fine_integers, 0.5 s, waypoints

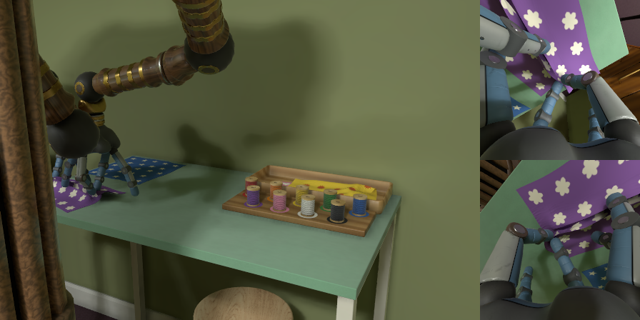R 502 303 815, 0 0 -100, 99 14 0, 0, tips 0 -31 175, 116 0 177, 0 -13 172, -115 0 177. L 509 494 818, -1 1 -100, -99 -14 1, 0, tips 0 16 178, 121 0 174, 1 -4 180, -122 0 175. Base. Camera -404 -599 1232, 86 43 -27, 45 -89 0
50158,30303,81490,20589,23694,-26,0,0,-3111,17502,11597,-15,17706,-42,-1297,17157,-11523,1,17695,50897,49363,81806,23680,-20623,-146,18,0,1585,17790,12138,3,17447,55,-392,17969,-12187,4,17453,0,0,0

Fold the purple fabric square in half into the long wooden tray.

50650,30226,85177,20353,23900,-31,0,0,-2703,17333,11593,0,17664,42,-1942,16676,-11534,2,17686,50883,49380,85397,23927,-20285,-137,0,0,1194,17589,12183,2,17451,42,328,17575,-12225,4,17433,18,3,-1
